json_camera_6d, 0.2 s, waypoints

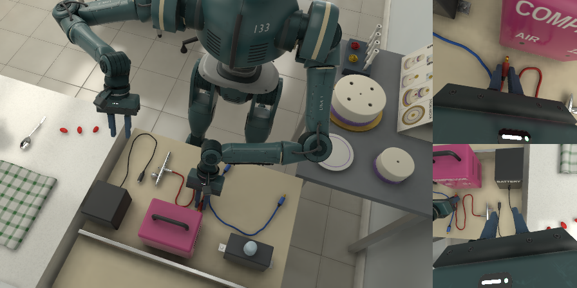R -282 -33 988, -8 85 52, -100 -9 0, 32. L -50 198 1093, -17 83 53, -96 -26 9, 13. Base. Camera 1071, 4 -48 -88
{"right": {"position": [-0.282, -0.033, 0.988], "rotation": [-0.049, 0.519, -0.853, -0.996, -0.093, 0.000], "gripper": 0.032}, "left": {"position": [-0.050, 0.198, 1.093], "rotation": [-0.215, 0.493, -0.843, -0.961, -0.261, 0.093], "gripper": 0.013}, "base": [0.000, 0.000, 0.000]}

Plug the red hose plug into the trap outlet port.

{"right": {"position": [-0.282, -0.033, 0.987], "rotation": [-0.043, 0.524, -0.851, -0.996, -0.091, -0.005], "gripper": 0.032}, "left": {"position": [-0.050, 0.194, 1.086], "rotation": [-0.223, 0.491, -0.842, -0.958, -0.269, 0.097], "gripper": 0.000}, "base": [0.000, 0.000, 0.000]}
